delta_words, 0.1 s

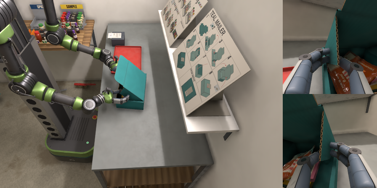R -66 874 711, 99 9 12, 12 1 -99, 0, tips 0 -9 144, 12 7 144, -12 5 144. L -49 876 940, 96 10 -27, -27 -1 -96, 0, tips 0 9 143, 12 -6 144, -12 -6 144. Base. Camera 1806, 2 77 64, 100 -2 0

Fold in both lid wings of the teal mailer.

R right 2 down 3 away 3 ccw 1 tipleft 1t500519489i500474486m500492496 L right 1 near 3 cw 1t500498499i500503499m500500500 B500500500
